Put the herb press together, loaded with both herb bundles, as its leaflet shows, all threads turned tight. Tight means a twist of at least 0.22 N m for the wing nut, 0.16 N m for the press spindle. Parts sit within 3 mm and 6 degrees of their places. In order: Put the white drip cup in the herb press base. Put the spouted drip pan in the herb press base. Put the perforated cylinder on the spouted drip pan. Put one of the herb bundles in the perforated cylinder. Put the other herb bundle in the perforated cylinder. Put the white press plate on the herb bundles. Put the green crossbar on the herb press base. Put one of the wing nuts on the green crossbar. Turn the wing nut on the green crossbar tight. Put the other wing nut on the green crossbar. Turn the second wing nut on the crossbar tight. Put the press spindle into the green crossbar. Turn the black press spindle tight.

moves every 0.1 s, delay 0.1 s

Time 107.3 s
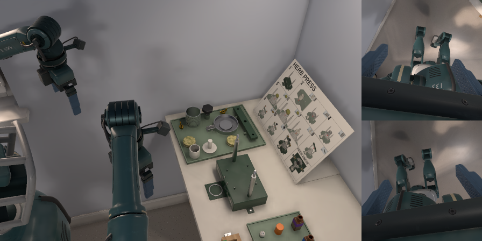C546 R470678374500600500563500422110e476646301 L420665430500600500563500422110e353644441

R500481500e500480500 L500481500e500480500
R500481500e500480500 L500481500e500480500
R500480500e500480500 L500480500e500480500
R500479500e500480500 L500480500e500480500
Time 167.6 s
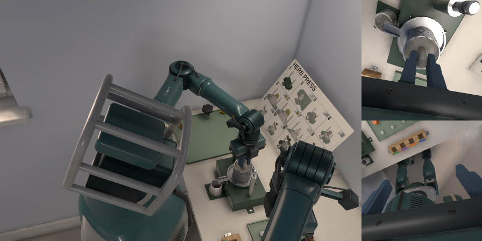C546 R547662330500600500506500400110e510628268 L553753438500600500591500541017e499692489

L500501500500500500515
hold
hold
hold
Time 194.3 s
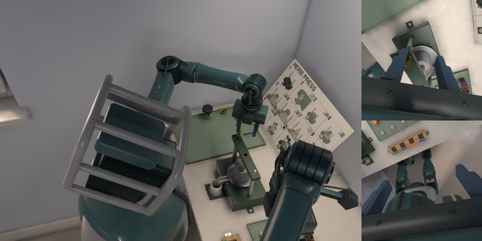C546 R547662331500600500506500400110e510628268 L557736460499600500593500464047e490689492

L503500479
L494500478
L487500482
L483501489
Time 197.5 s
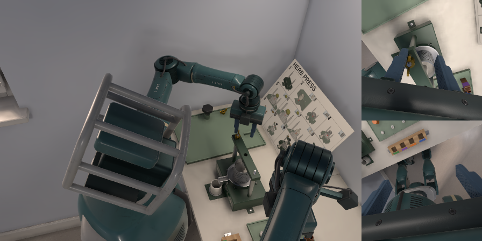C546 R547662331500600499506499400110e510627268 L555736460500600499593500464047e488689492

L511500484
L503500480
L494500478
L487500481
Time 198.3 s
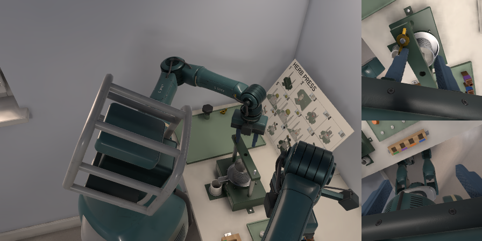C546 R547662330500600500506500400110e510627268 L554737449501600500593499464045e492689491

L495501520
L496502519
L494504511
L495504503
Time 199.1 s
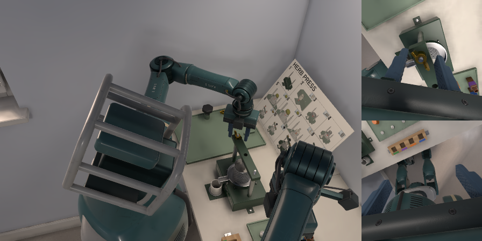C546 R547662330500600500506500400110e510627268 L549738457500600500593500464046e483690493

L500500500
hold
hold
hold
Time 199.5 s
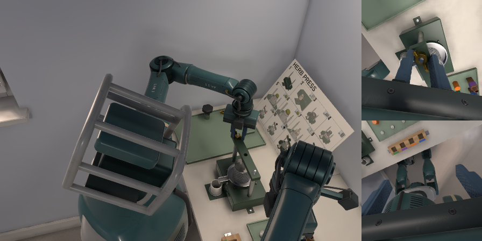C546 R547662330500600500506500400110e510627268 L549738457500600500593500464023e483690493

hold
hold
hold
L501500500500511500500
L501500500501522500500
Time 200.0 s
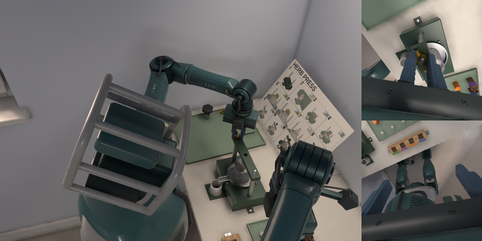C546 R547662330500600500506500400110e510627268 L549738457500600500593500462018e483690493

L501500500501525499500
L501500500500524499500
L501500500500515500500
hold
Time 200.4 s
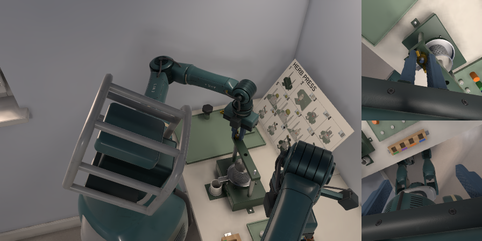C546 R547662330500600500506500400110e510627268 L549738457500600500574500433018e483690493

hold
L501500500500506500500
L501500500500511500500
hold
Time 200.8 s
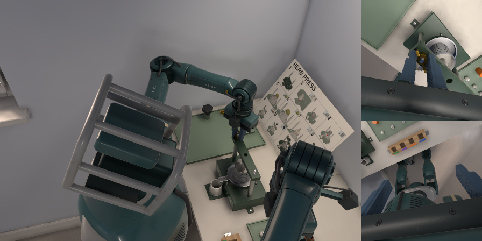C546 R547662330500600500506500400110e510627268 L549738457500600500569500428018e483690493

L501500500500502500500
hold
hold
L501500500500509500500
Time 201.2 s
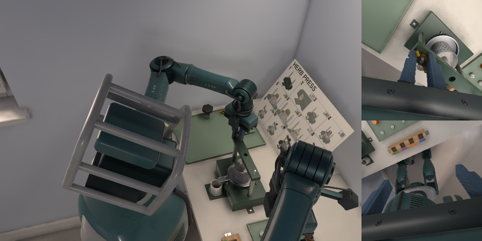C546 R547662330500600500506500400110e510627268 L549738457500600500566500425018e483690493

L501500500500517499500
L501500500500512499500
L501500500500504500500
hold
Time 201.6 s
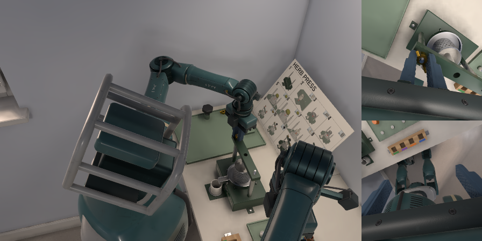C546 R547662330500600500506500400110e510627268 L549739457500600500554500416018e483690493

hold
L501500500500510500500
L501500500500517500500
L501500500500512499500
hold
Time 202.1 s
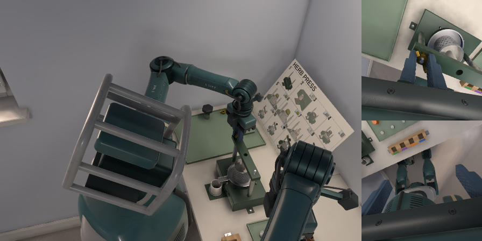C546 R547662330500600500506500400110e510627268 L549739457499600500541500409018e483690493

hold
L501500500500501500518
hold
hold
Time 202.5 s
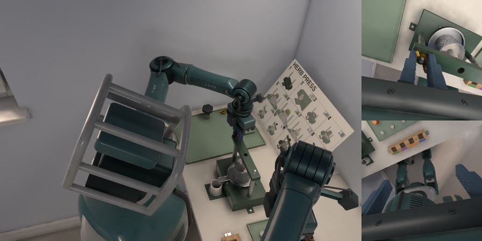C546 R547662330500600500506500400110e510627268 L549739457500600500540500408019e483690493

hold
L500498500
L500488500
L500479502
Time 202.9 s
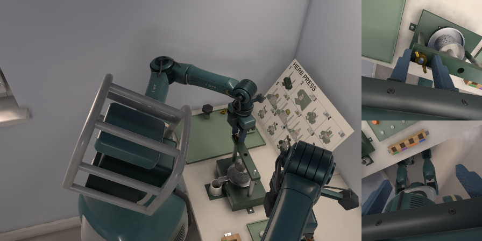C546 R547662330500600500506500400110e510627268 L549738457500600500539500408036e483690493

L499476510500498500500
L499479519500495500500
L498490532500492500500
L498502543500490500500
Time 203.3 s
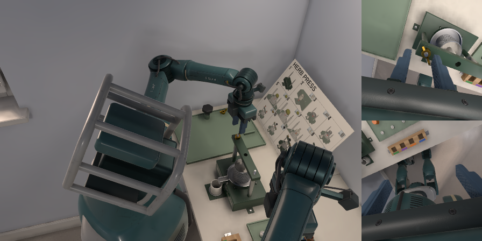C546 R547662330500600500506500400110e510627268 L549728463500600500544500410036e481689493

L498514546500489500500
L498522546500490500500
L498526545500490500500
L499527544501489500500
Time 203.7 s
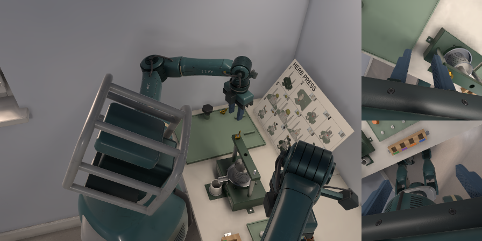C546 R547662330500600500506500400110e510627268 L548734481500600499556500417036e475689493

L499528543501489500500
L499528543500490500500
L498527543500490499500
L498527543501490499500
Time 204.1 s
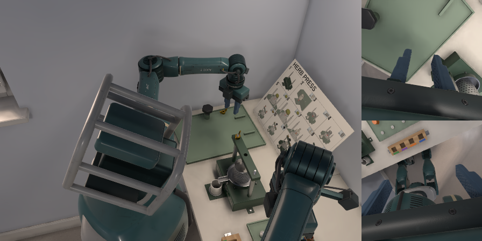C546 R547662330500600500506500400110e510627268 L547746500499600500568500427036e473690493

L499527543501490500500
L500528543500490500500
L500527542500490500500
L499525539501491499500
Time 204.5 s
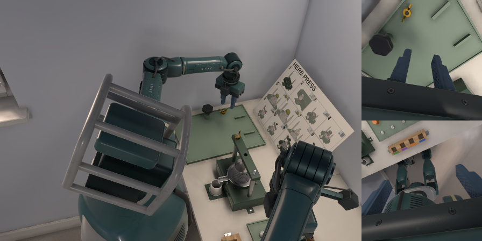C546 R547662330500600500506500400110e510627268 L546759522500600499580500440036e479693493

L499520531501493499500
L500514521500495500500
L501508510500497500500e510500499
hold
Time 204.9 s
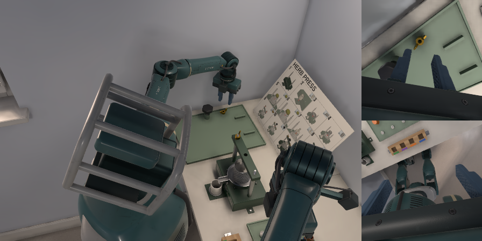C546 R547662330500600500506500400110e510627268 L545766534500600500585500447036e485695492

hold
hold
L499510500500501500500
L497521500500503500500
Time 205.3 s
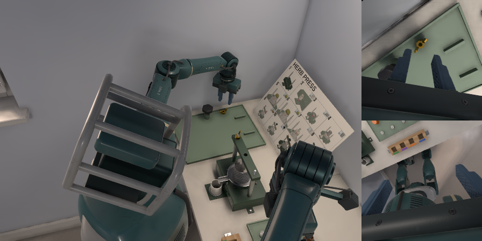C546 R547662330500600500506500400110e510627268 L545767534500600500586500448036e486694492

L498528500
L499530499500501500500
L500525499500501500500
L500518500
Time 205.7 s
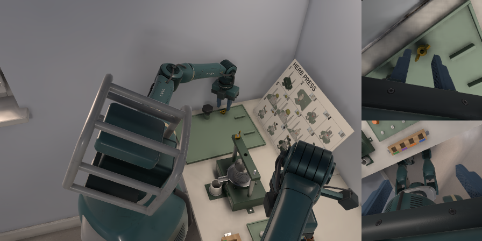C546 R547662330500600500506500400110e510627268 L544780534500600500584500446036e489699491

L500509500
hold
L500500500
L500500500500500500472
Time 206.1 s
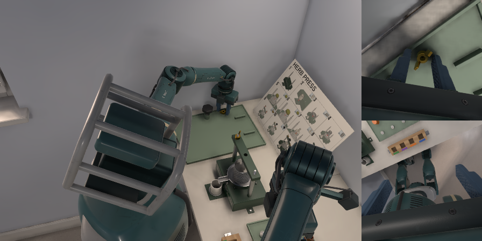C546 R547662330500600500506500400110e510627268 L544783534500600500584500445036e490700491

hold
hold
hold
hold
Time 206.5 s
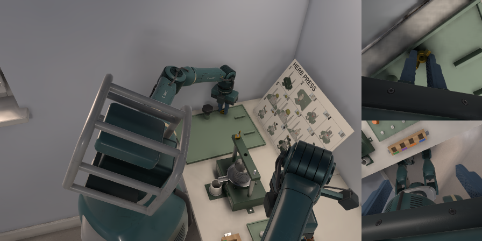C546 R547662330500600500506500400110e510627268 L544783534500600500584500445017e490700491

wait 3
L500488498
L501476494500499500500
L502469484500496500500
L503467472500493500500
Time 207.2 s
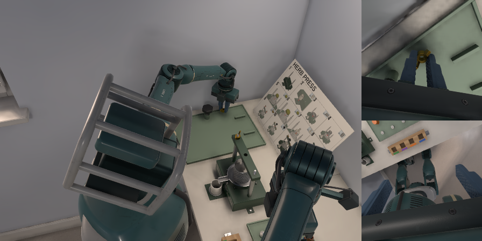C546 R547662330500600499506499400110e510627268 L545778533500600500584500446017e487697492

L504466464500491500500
L504467459499490500500
L504468458499490501500
L505467458499490501500
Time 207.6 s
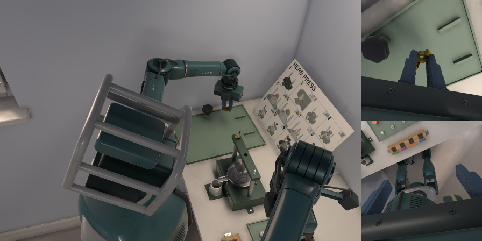C546 R547662330500600499506499400110e510627268 L547762516501600501591500459017e476691493

L505467457499489500500
L505468457499489500500
L505468458499490501500
L505468458499490501500
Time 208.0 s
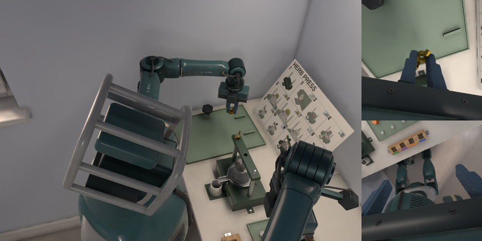C546 R547662330500600499506499400110e510627268 L549749500501600501596499472017e474690494

L505468457499490500500
L505469457499490501500
L506471455499489501500
L506475453500488500500
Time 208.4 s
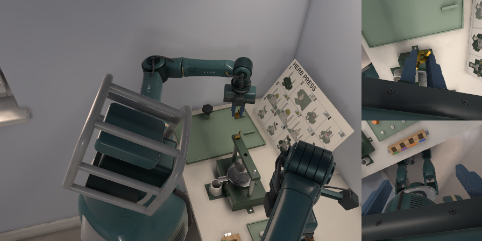C546 R547662330500600499506499400110e510627268 L551735481500600500599500487017e478690493

Re501500500 L506481451500488500500e524495497
L506487450499487501500
L506493448499487501500
L506497447499487500500
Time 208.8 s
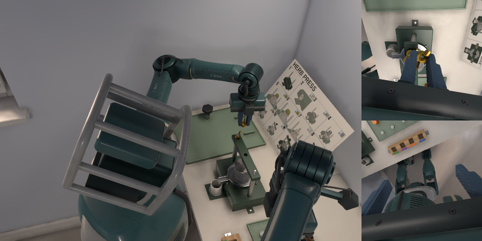C546 R547662330500600499506499400110e510627268 L554726460500600501600500506017e488688492

L507498447499487500500
L507498448499487500500
L506499449500487500500
L506499452500487500500e536493481
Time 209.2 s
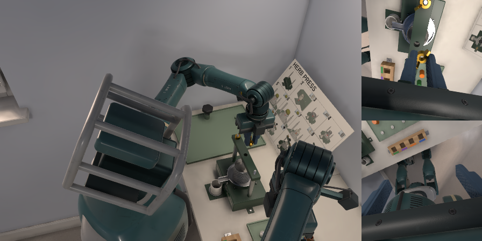C546 R547662330500600499506499400110e510627268 L556725436500600500597500525017e504688487

L505499461499490500500e528495484
L503498473499493500500e520498487
L501500487e510499493
L501500496
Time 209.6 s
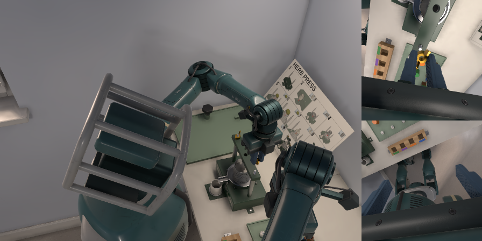C546 R547662330500600499506499400110e510628268 L558724418500600500592500540017e518686479

hold
hold
L500510501
L500519501
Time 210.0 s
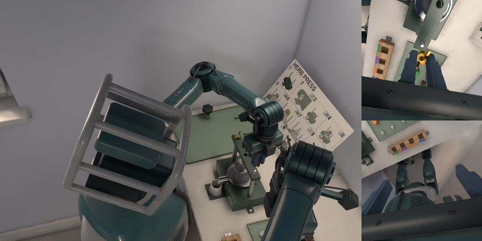C546 R547662330500600500506500400110e510627268 L559725418500600500591500540017e518686479

L501520501
L501517501
L500513500
L499510500
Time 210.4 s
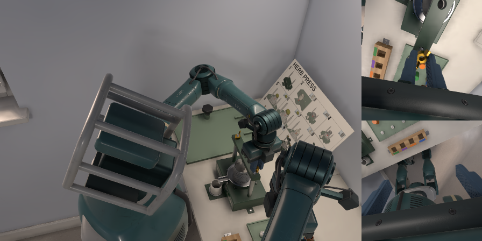C546 R547662330500600500506500400110e510627268 L559733418500600500591500540017e518689479

L500506500
hold
hold
hold
L500502500
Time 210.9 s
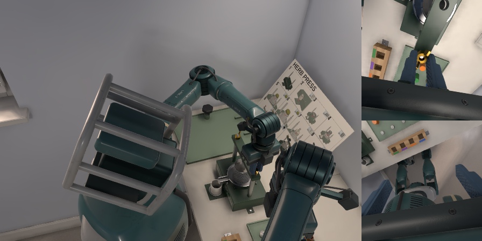C546 R547662330500600500506500400110e510627268 L559735418500600500591500540017e517690480

L500505500500502500500
L500505500500514499500
L501502500500529499500
L501501500500543500500
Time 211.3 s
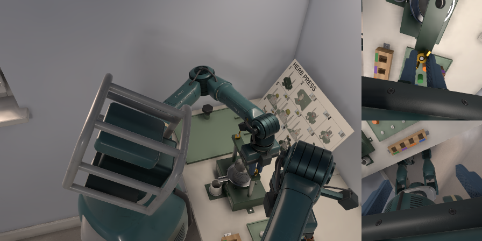C546 R547662330500600500506500400110e510627268 L559736418500600500598500520017e517691480

L501501500500550500500
L501501500501546499500e501498499
L501501500501537499529
L501501500500522500500
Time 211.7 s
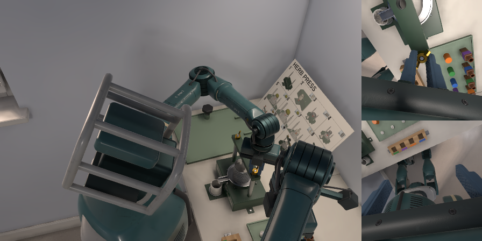C546 R547662330500600500506500400110e510627267 L559737418500600500589500455019e517691480

hold
hold
hold
hold
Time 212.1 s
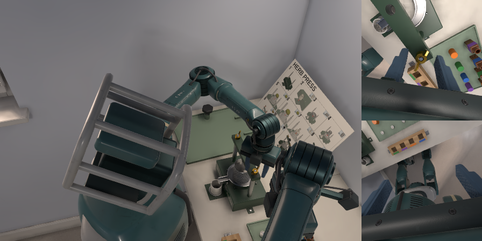C546 R547662330500600500506500400110e510627267 L559737418500600500586500449046e517691480

hold
L504498498
L508496497
L513497503
L517499509
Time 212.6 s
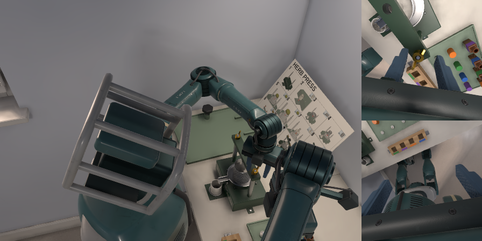C546 R547662330500600500506500400110e510627267 L561736418500600500586500449046e519691479

L518500506
L519500498
L514500489
L507500482
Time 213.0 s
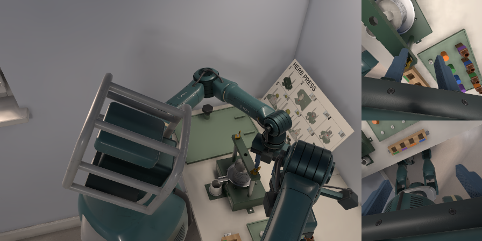C546 R547662330500600499506499400110e510627267 L568736419499600500586501449047e523691475

L499500479
L491500480
L484500484
L481500492
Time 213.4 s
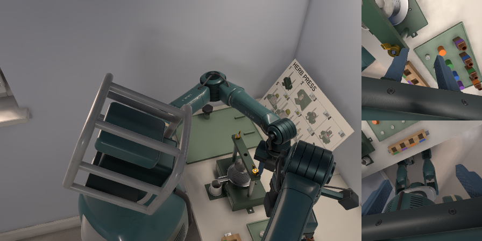C546 R547662331500600499506499400110e510627267 L568736412500600500586500449046e526691473

L482501502
L486501511
L492501518
L500501522
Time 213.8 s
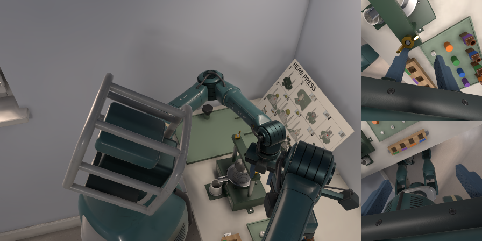C546 R547662330500600500506500400110e510627267 L560736412500600500586500449045e521691477

L511500523
L517501517
L519500508e504495498
L519500498e510497492
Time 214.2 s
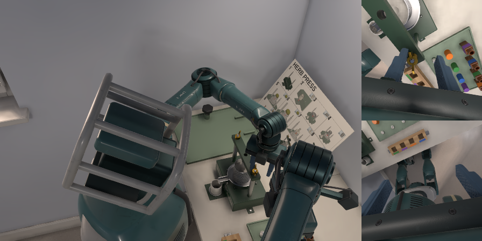C546 R547662331500600500506500400110e510627268 L565736420499600500586500450046e520691478

L514500489e513499490
L508500482
L500500479
L491500480
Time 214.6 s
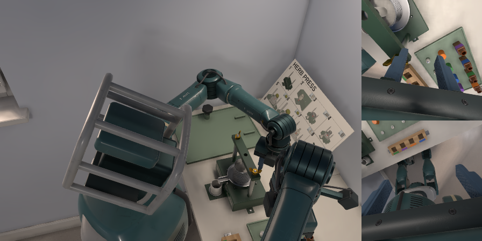C546 R547662331500600499506499400110e510627267 L569736416500600500586500450046e524690474

L484500484
L481501492
L482501503
L486500511
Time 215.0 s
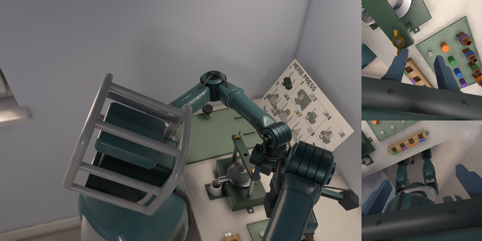C546 R547662330500600500506500400110e510627267 L564736410500600500586500449046e525691473

L492500518
L499500521
L503500517
L502501507
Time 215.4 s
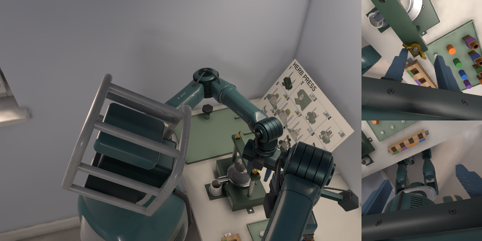C546 R547662330500600500506500400110e510627267 L560736416500600500586500450046e520691478

hold
hold
L508500506
L516500511
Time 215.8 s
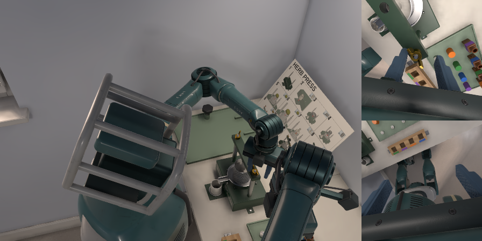C546 R547662330500600500506500400110e510627267 L561736417500600500586500450046e519691479

L520500507
L520499498
L514500489
L508500482
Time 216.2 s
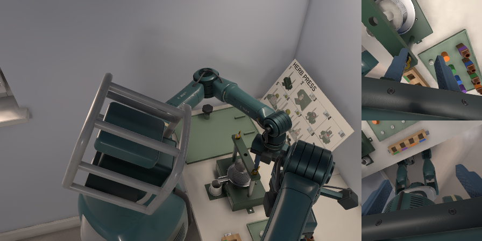C546 R547662331500600499506499400110e510627267 L568736419499600500586501450047e523691476

L499500479
L491500479
L485500484
L481500492
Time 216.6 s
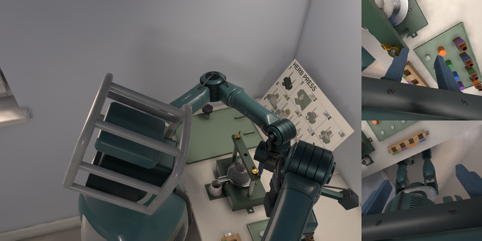C546 R547662331500600499506499400110e510627267 L568736412500600500586500449046e526691473

L482500502
L486501511
L492501518
L500501522
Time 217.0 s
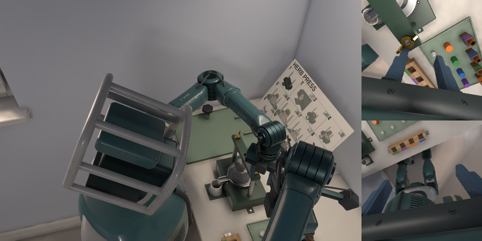C546 R547662330500600500506500400110e510627267 L561736411501600500586499449045e523692475

L511500524
L517501518
L519500508
L519500497e511497492
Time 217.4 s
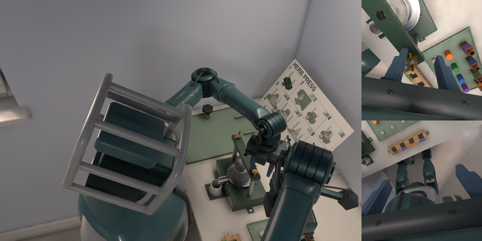C546 R547662331500600500506500400110e510627267 L564737420500600500586500450047e519692478

L514500489e513496490
L508500482
L499500479
L491500480
